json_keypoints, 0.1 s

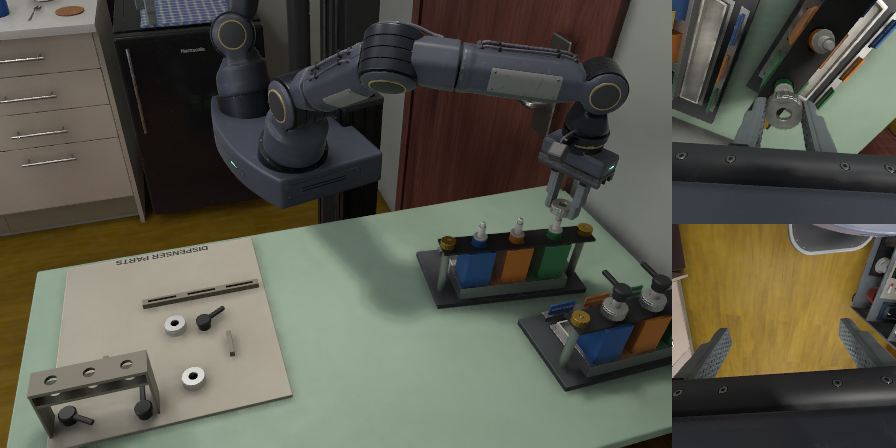R 250 -279 305, 0 0 -100, 0 100 0, 110. L -215 673 184, -1 0 -100, 20 -98 0, 35. Base. Camera 511 1196 775, -37 -69 -62, -88 47 1
{"right": {"points": [250.1, -278.5, 425.3, 250.0, -343.6, 305.3, 250.0, -213.6, 305.3]}, "left": {"points": [-214.1, 673.0, 304.2, -209.6, 645.7, 184.3, -220.4, 699.4, 184.1]}, "base": [0.0, 0.0, 0.000]}

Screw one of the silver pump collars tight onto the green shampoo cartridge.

{"right": {"points": [250.1, -278.6, 425.3, 250.1, -343.5, 305.3, 250.1, -213.5, 305.4]}, "left": {"points": [-213.3, 672.4, 304.2, -209.1, 646.9, 184.3, -219.1, 696.8, 184.1]}, "base": [0.1, 0.0, 0.000]}
